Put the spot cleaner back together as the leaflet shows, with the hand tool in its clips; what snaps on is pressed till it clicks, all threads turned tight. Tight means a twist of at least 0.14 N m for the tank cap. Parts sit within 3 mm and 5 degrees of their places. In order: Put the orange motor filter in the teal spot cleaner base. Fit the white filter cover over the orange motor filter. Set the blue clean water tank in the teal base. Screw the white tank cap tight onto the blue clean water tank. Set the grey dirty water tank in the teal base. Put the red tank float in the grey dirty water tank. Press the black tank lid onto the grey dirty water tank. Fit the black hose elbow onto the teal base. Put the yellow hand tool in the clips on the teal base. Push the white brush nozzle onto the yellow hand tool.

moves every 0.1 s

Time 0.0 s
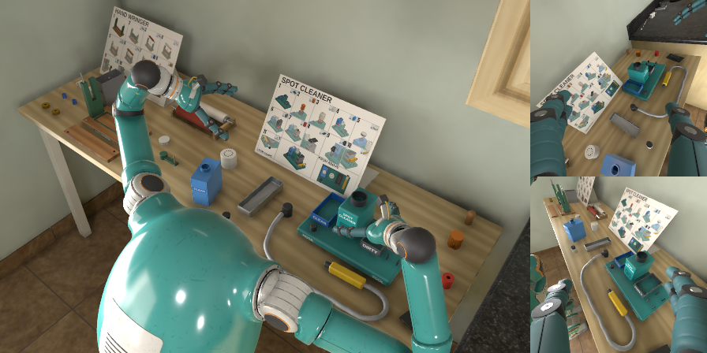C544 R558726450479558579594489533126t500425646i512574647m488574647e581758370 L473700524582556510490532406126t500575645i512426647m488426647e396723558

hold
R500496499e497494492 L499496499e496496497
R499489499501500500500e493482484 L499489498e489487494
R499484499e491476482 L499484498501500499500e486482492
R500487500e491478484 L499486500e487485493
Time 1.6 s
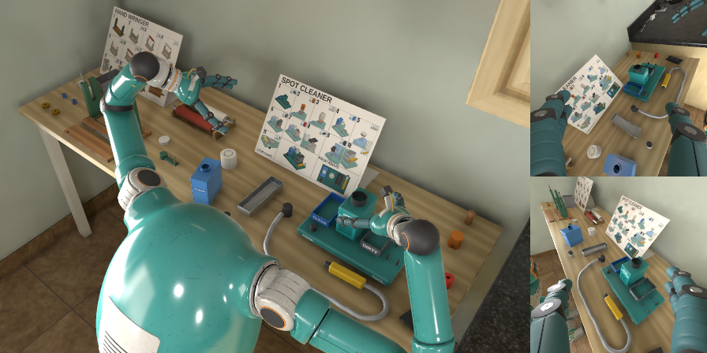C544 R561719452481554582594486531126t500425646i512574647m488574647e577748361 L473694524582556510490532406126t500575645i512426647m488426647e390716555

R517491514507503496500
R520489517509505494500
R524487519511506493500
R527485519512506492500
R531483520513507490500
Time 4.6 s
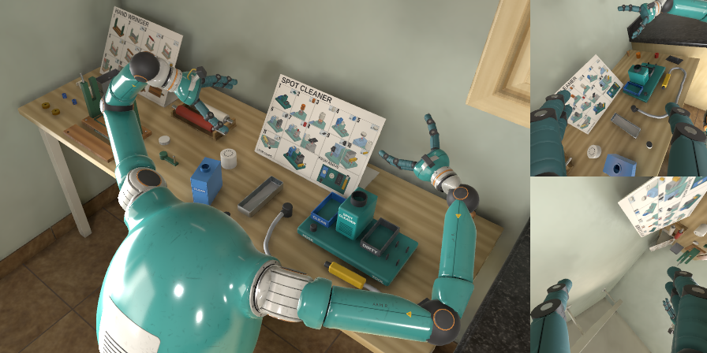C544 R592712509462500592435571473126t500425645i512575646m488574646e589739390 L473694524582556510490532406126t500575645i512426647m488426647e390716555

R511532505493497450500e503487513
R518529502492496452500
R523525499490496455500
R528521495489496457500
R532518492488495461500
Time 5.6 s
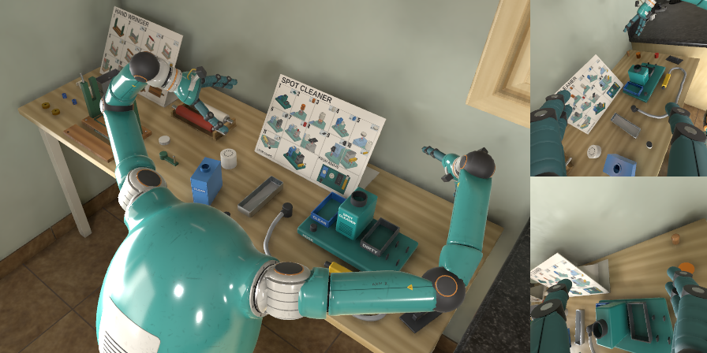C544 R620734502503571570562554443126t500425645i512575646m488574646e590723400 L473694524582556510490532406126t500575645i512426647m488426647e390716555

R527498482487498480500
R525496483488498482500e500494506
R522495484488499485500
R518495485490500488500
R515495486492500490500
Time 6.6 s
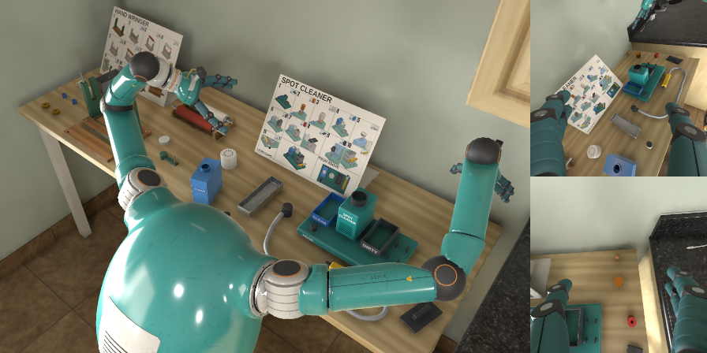C544 R640731487537582544577500436126t500425645i512575646m488574646e589717402 L473694524582556510490532406126t500575645i512426647m488426647e390716555

hold
R500500500
hold
R497502496t500508500i500491500m500491500
R489508487t500512500i500487500m500487500
R482514478t500511500i500488500m500488500
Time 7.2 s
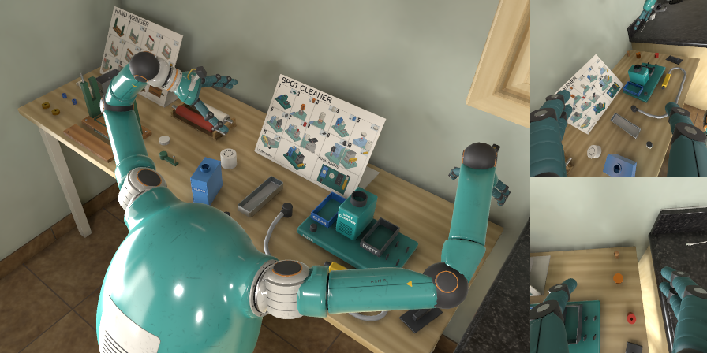C544 R637733483537582544577500436113t500434646i512564647m488564647e589718398 L473694524582556510490532406126t500575645i512426647m488426647e390716555

R476517472t500509500i500488500m500488500
R473521469t500507500i500488500m500488500
R474526470t500506499i500488500m500488500
R482531481t500506499i500488500m500488500
R497535499499500501500t500507500i500488500m500488500
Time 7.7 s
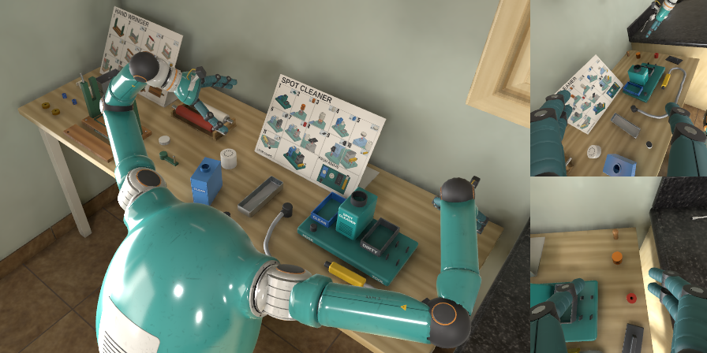C544 R625747470537582544577500436086t500444645i512547646m488547646e582714375 L472694524582556510490532406126t500575645i512426647m488426647e390716555

R511535517t500508500i500488500m500488500
R521530529t500509500i500495500m500495500
R524527532t500509500i500495500m500495500
R523528531t500509500i500497500m500497500
R520533526t500509500
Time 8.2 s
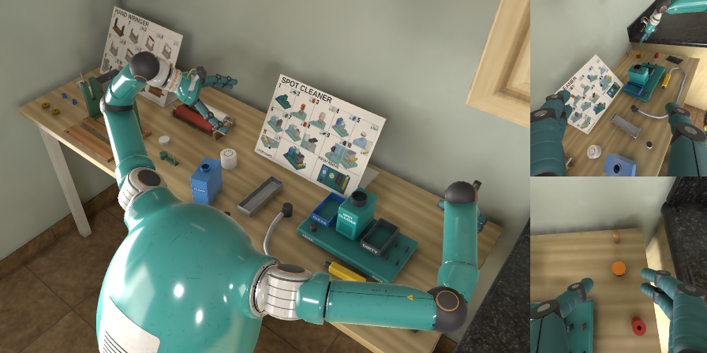C544 R636764486536582544577500436064t500457646i512538646m488538646e589726389 L473694524582556510490532406126t500575645i512426647m488426647e390716555

R514538519t500507499i500491499m500491499
R508537511t500502500i500499500m500499500
R504531504t500508499i500495499m500495499
R501521501t500501501i500503501m500503501
R500510500500499500500
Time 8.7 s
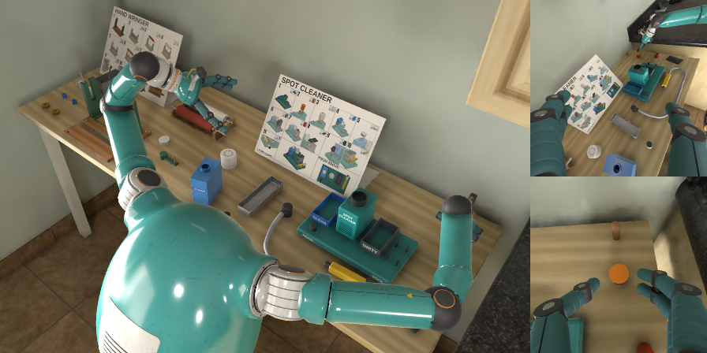C544 R640780490536582544577500436053t500465645i512534646m488534646e590735395 L473694524582556510490532406126t500575645i512426647m488426647e390716555

R500502500
hold
hold
R502509503
R504519507500501499500
R505524509
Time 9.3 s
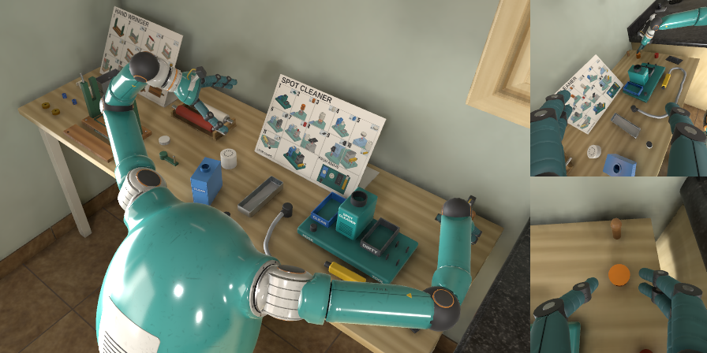C544 R641785491537582544577500436056t500463646i512536647m488536647e590738397 L473694524582556510490532406126t500575645i512426647m488426647e390716555

R505523508
R504520506
R503515504
R502509502
hold
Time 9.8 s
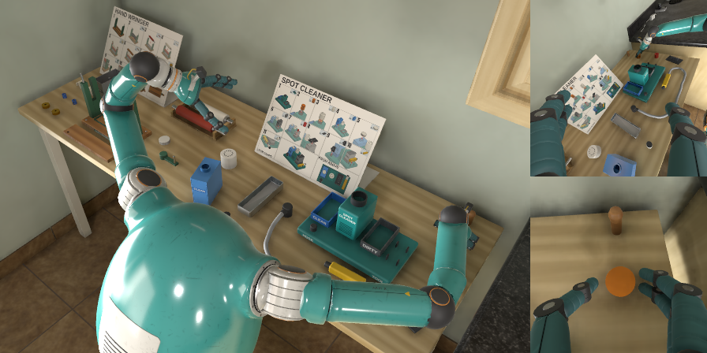C544 R643794494537582544577500436056t500463646i512536647m488536647e590743401 L473694524582556510490532406126t500575645i512426647m488426647e390716555

hold
hold
Rt500506500i500495500m500495500
hold
Ri500495500m500494500
Rt500506500i500494500m500494500
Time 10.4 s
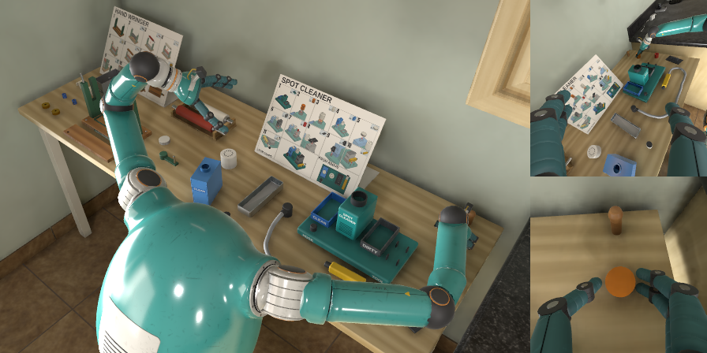C544 R643794494537582544577500436046t500468646i512532647m488531647e590743401 L473694524582556510490532406126t500575645i512426647m488426647e390716555

Rt500506500i500494500m500494500
Rt500506499i500494499m500494499
Rt500506499i500494499m500494499
Rt500506500i500494500m500494500
Rt500504499i500498499m500497499
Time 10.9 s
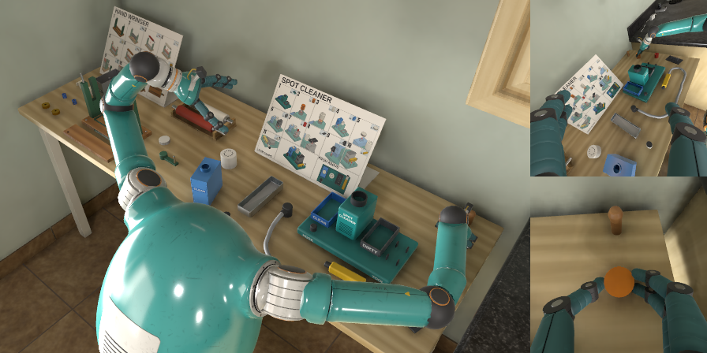C544 R643794494537582544577500436034t500474646i512525647m488525647e590743401 L473694524582556510490532406126t500575645i512426647m488426647e390716555

Rt500512496i500492498m500492498
Rt500520492i500486495m500486495
Rt500522491i500483494m500483494
R500492500500499500500i500482495m500482495
R500479500500498500500m500482495
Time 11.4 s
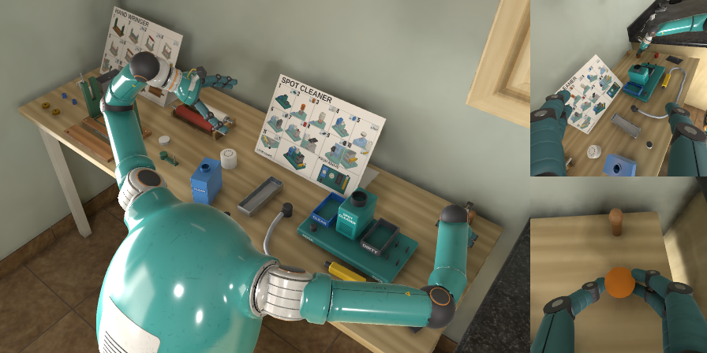C544 R643792494537582544578500437031t500476645i512525646m488525646e590742401 L473694524582556510490532406126t500575645i512426647m488426647e390716555

R497466501500497500500
R491457502500496500500
R482456503500495501500
R473459504500495501500
R465466506500495500500
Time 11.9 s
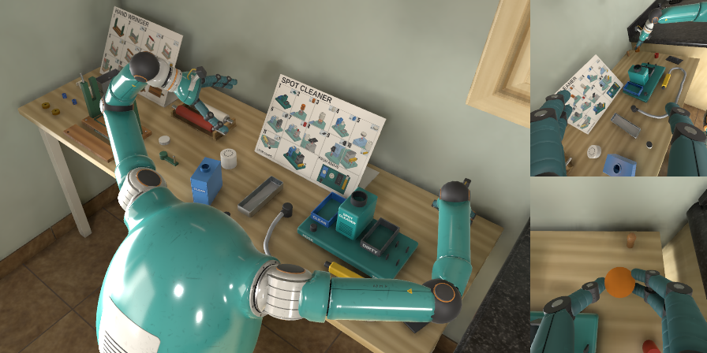C544 R633769496533582547582500443031t500476645i512525647m488524647e590733398 L473694524582556510490532406126t500575645i512426647m488426647e390716555

R460472507500495500500
R456478507500495500500e500487499
R454481508500495500500e500489501
R453483508500495501500e500493504
R453482508500495501500e500493507
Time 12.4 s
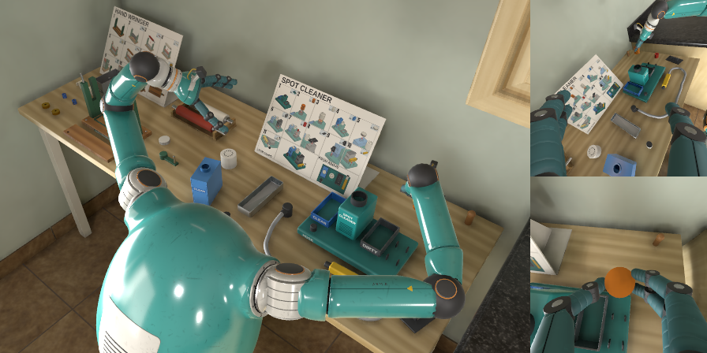C544 R610759500529582550587500451031t500476645i512525647m488524647e590727398 L473694524582556510490532406126t500575645i512426647m488426647e390716555

R452483508500495500500
R453484509500495500500
R453483509500495501500
R452484508499495501500
R452486508500495500500
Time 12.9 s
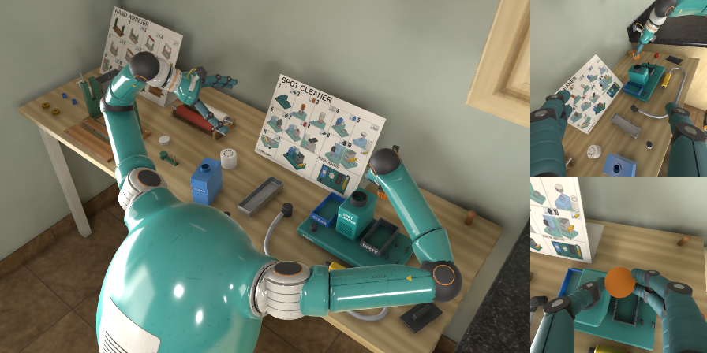C544 R581748505523582552592500460031t500476645i512525647m488524647e590724406 L473694524582556510490532406126t500575645i512426647m488426647e390716555

R453490508500495500500
R463499506500495500500
R476510504500496500500
R488513502
R496507501500499501500
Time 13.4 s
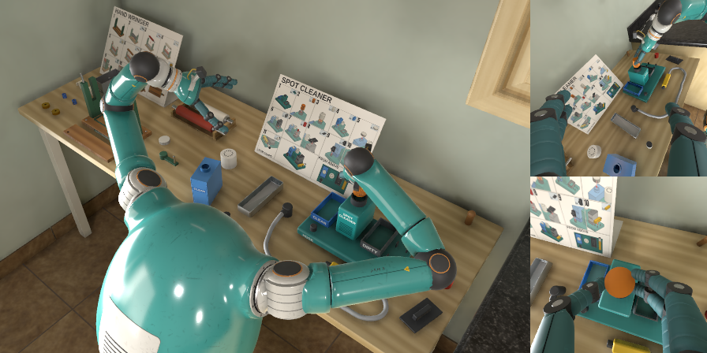C544 R566750507520582554594500466031t500476645i512525647m488524647e590725414 L473694524582556510490532406126t500575645i512426647m488426647e390716555

hold
hold
hold
R501500500501500502500
R502501500502499506500
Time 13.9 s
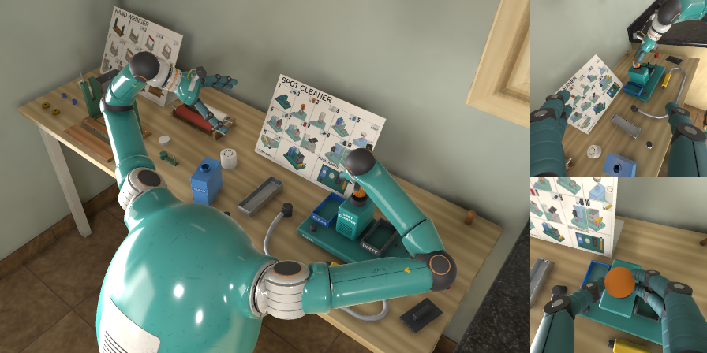C544 R566751507517582555594503466031t500476645i512525647m488524647e590726414 L473694524582556510490532406126t500575645i512426647m488426647e390716555

R503502500503499509500
R504502499504500510500
R503502499503500508500
R501504500
R500505500
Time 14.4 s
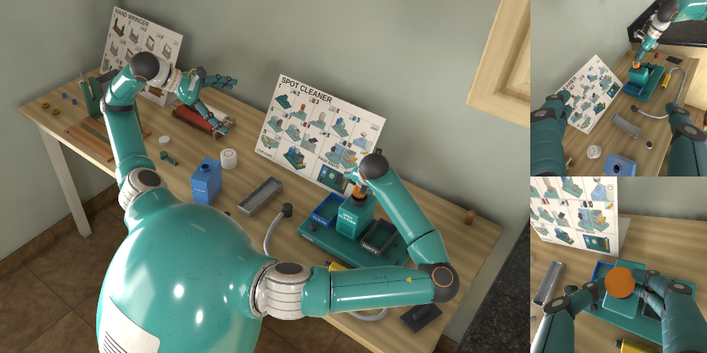C544 R568752507507581559593516467031t500476645i512525647m488524647e591728408 L473694524582556510490532406126t500575645i512426647m488426647e390716555

R500505500
R501504500
R502503499
R502503499
R501502499500500498500
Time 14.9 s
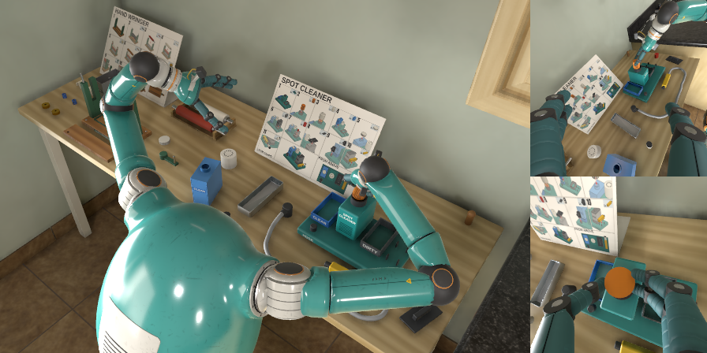C544 R568754507507581559593516467031t500476645i512525647m488524647e591729407 L472694524582556510490532406126t500575645i512426647m488426647e390716555

R501503500499500496500
R500504501498500495500
R499506501498501495500
R499507502498501495500
R501500501500500501500
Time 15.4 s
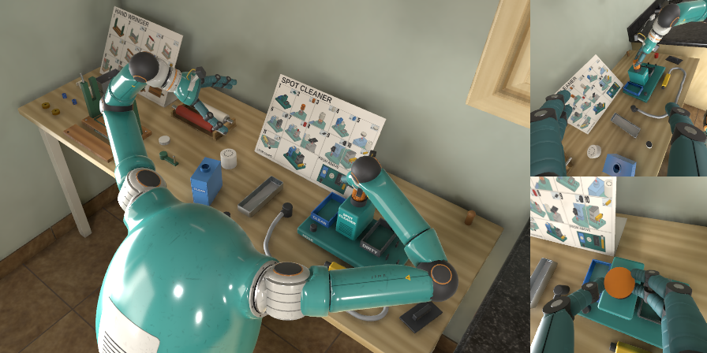C544 R567754507513581557594508467031t500476645i512524646m488524647e590729409 L472694524582556510490532406126t500575645i512426647m488426647e390716555

hold
hold
hold
hold
hold
R500499500
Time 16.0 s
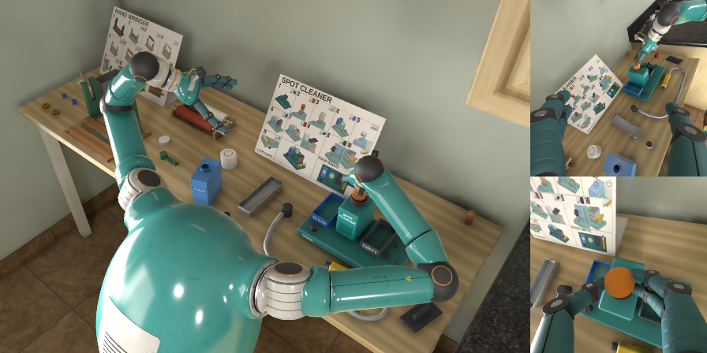C544 R567754507511581558594510467031t500476645i512524647m488524647e591729408 L472694524582556510490532406126t500575645i512426647m488426647e390716555

R500497500
R500495500
R500496500
R500498500
hold
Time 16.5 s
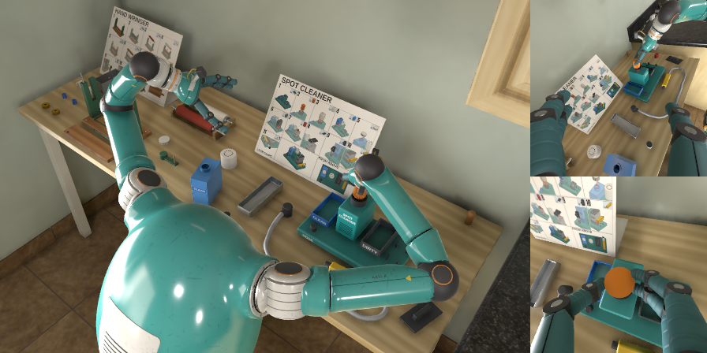C544 R568752507511581558594510467031t500476645i512524647m488524647e590728409 L473694524582556510490532406126t500575645i512426647m488426647e390716555

hold
R500500500500500499500t500520493i500483494m500482494
R499499500499500496500
R498498501497500493500
R498498501496500491500
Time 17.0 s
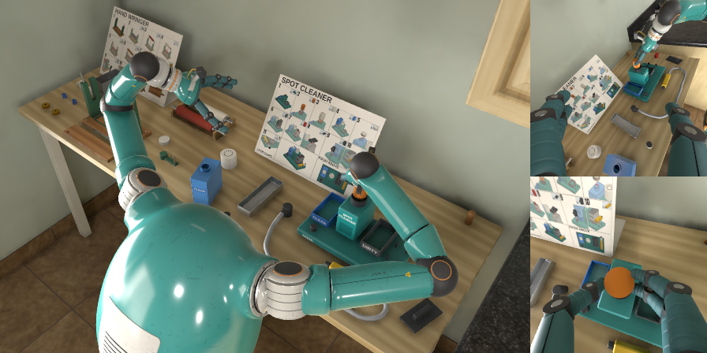C544 R567752507517581555594502467031t500475645i512524646m488524647e590727411 L473694524582556510490532406126t500575645i512426647m488426647e390716555

R499498500497500491500
R499499500497500491500
R499499500497500492500
R499501501498500495500
R499504501
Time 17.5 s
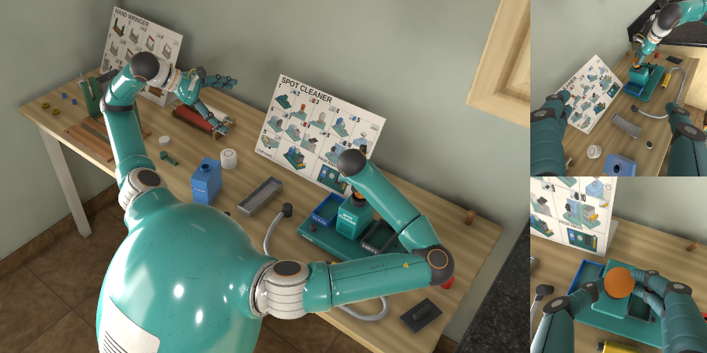C544 R567752507528581552594489467031t500475645i512524646m488524647e590725417 L473694524582556510490532406126t500575645i512426647m488426647e390716555

R500505500
R499505500
R498504500
R498503501
R499502501500500502500
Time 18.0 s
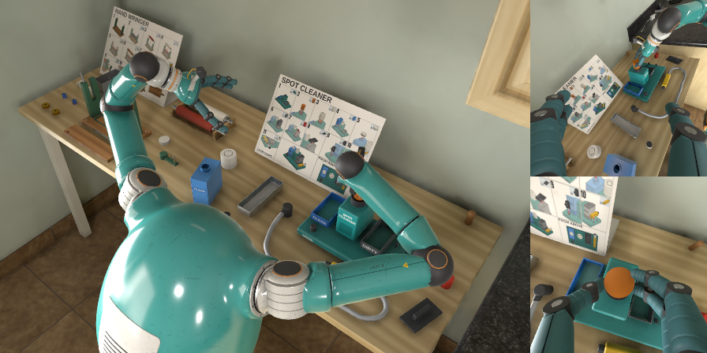C544 R566754507528581552594489467031t500475645i512524646m488524647e590727417 L473694524582556510490532406126t500575645i512426647m488426647e390716555

R500502500501500503500
R501503499501500504500
R501504499501500505500
R502505500502500506500
R502506501502500505500
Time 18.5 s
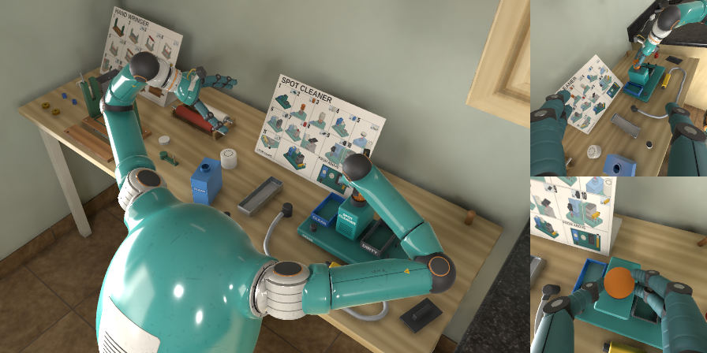C544 R567754507521581554594498467031t500475645i512524646m488524646e590728414 L472694524582556510490532406126t500575645i512426647m488426647e390716555

R500500500499500499500
hold
hold
hold
hold
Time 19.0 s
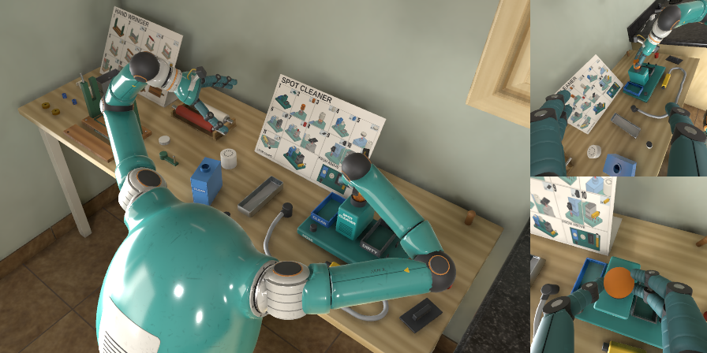C544 R567754507523582553594496467031t500475645i512524646m488523646e590727414 L473694524582556510490532406126t500575645i512426647m488426647e390716555

hold
R500499501
R500497501
R500496500
R500496500
hold
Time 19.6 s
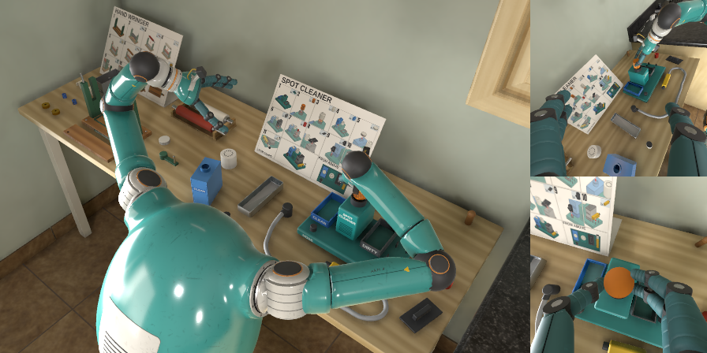C544 R567753507523582553594496467031t500475645i512524646m488523646e590727414 L473694524582556510490532406126t500575645i512426647m488426647e390716555

R500499500
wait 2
R500499500501500502500
R501498500502500506500
R502498500503500509500
R503498500503500509500
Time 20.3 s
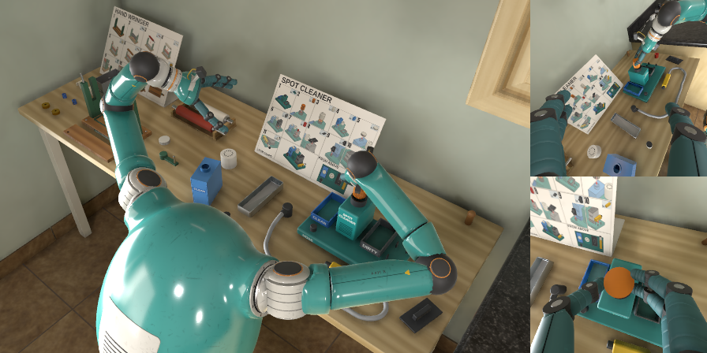C544 R567752507516582556594504467031t500475645i512524646m488523646e590727412 L473694524582556510490532406126t500575645i512426647m488426647e390716555

R502498500502500509500
R502499499502500509500
R501500500502500507500
R500503500
R500504500
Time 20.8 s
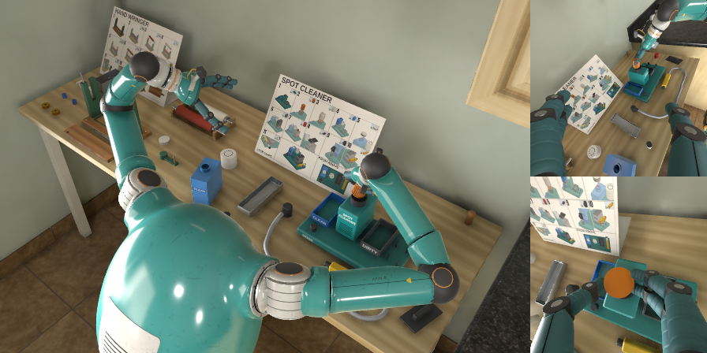C544 R567752507506581558593517467031t500475645i512524646m488523646e591729408 L473694524582556510490532406126t500575645i512426647m488426647e390716555

R501505500
R501504499
R502503499
R502502499500500499500
R501502500500500498500
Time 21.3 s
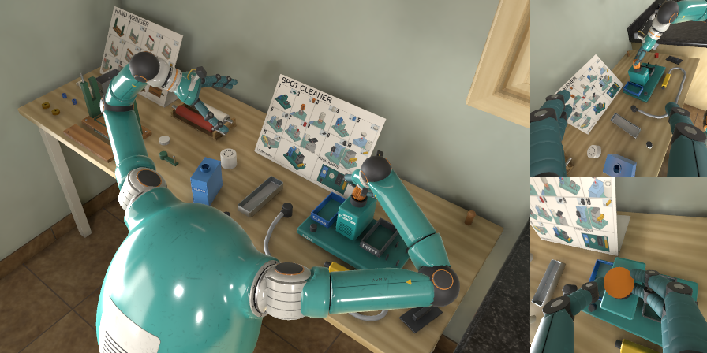C544 R568754507506581558593517467031t500475645i512524646m488523646e591730407 L473694524582556510490532406126t500575645i512426647m488426647e390716555

R500503500499500496500
R500504501498500495500
R499505501498500495500
R499506501497501495500
R501500500500500500500i500485496m500483494
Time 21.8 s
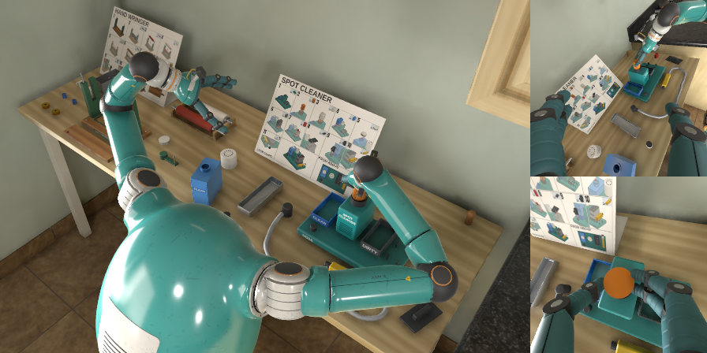C544 R567754507513581557594508467031t500475645i512523646m488523646e590729409 L472694524582556510490532406126t500575645i512426647m488426647e390716555

hold
hold
R500501501
hold
hold
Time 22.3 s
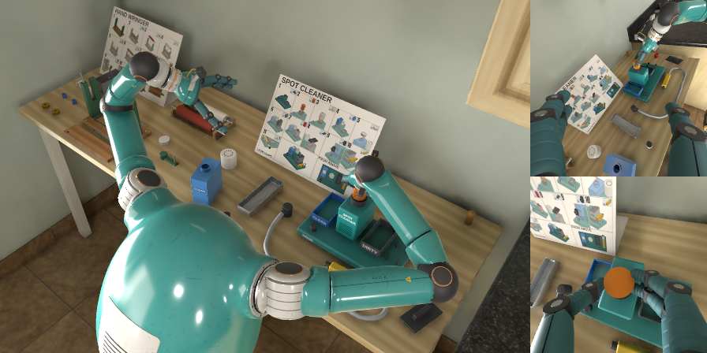C544 R567754507511581557594511467031t500475645i512524646m488523646e591729408 L472694524582556510490532406126t500575645i512426647m488426647e390716555

R500499500
R500497500
R500495500
R500495500
hold
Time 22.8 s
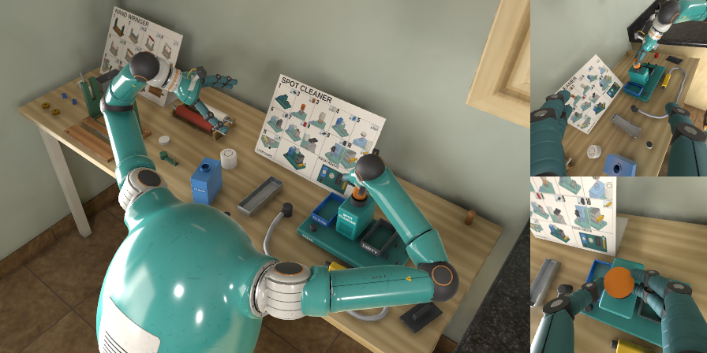C544 R568752507511581557594510467031t500475645i512524646m488523646e591729409 L473694524582556510490532406126t500575645i512426647m488426647e390716555

hold
hold
R499500500499500498500
R499499501498500495500
R499498501497500492500
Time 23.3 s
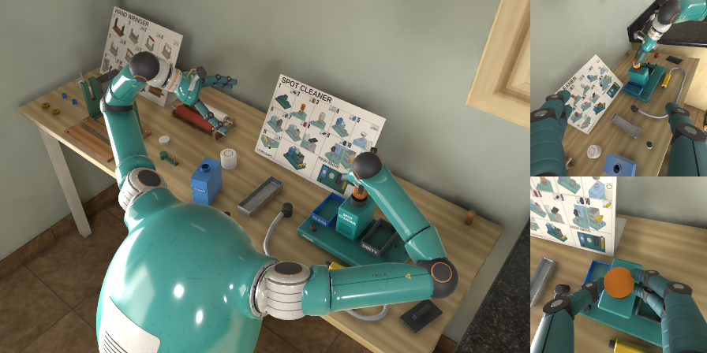C544 R567752507515582556594505467031t500475645i512524646m488523646e590728410 L473694524582556510490532406126t500575645i512426647m488426647e390716555

R498499501496500491500
R498499501496501491500
R498498501497501492500
R499500501498500494500
R500503500499500497500
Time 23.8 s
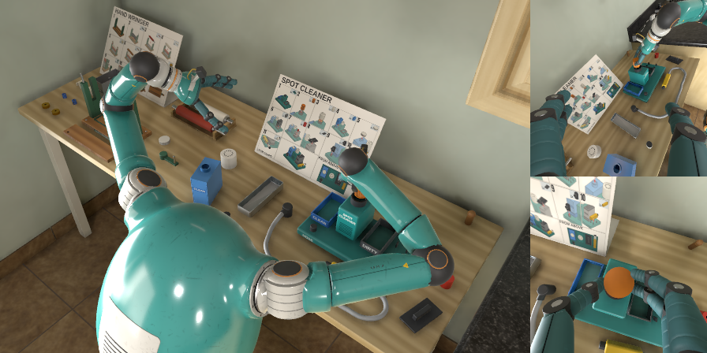C544 R567752507527582551594490467031t500475645i512524646m488523646e590726417 L473694524582556510490532406126t500575645i512426647m488426647e390716555

R500505500
R500505500
R499504500
R498503501
R497502501
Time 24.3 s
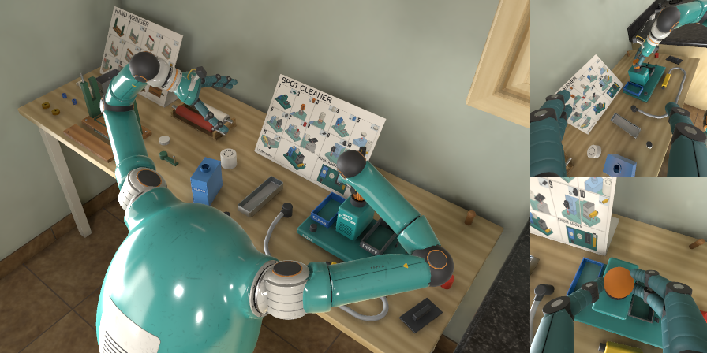C544 R566754507527582551594490467031t500475645i512524646m488523646e590727417 L473694524582556510490532406126t500575645i512426647m488426647e390716555

R498502500500500502500
R500503500501500504500
R502504500502500505500
R502505500502499505500
R502506500501499505500
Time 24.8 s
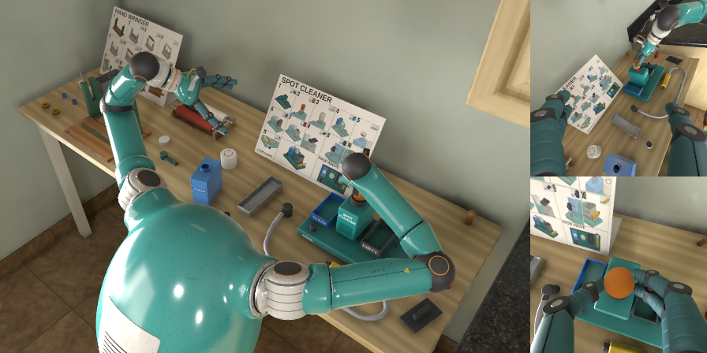C544 R567754507521582554594497467031t500475645i512524646m488524646e590728414 L472694524582556510490532406126t500575645i512426647m488426647e390716555

R500500501500500499500
hold
hold
hold
hold
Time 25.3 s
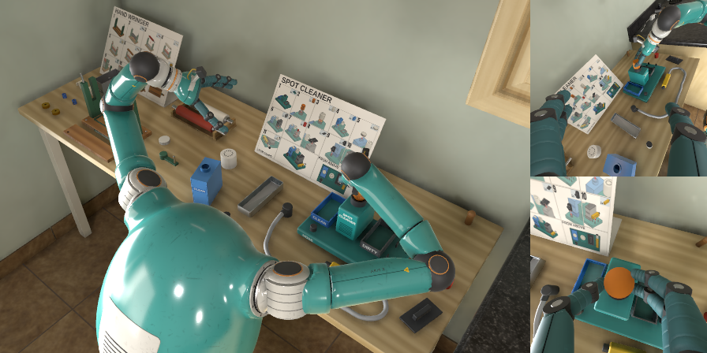C544 R567754507523581553594496466031t500475645i512524646m488524646e590728415 L473694524582556510490532406126t500575645i512426647m488426647e390716555

hold
R500499500
R500497500
R500496500
R500496500
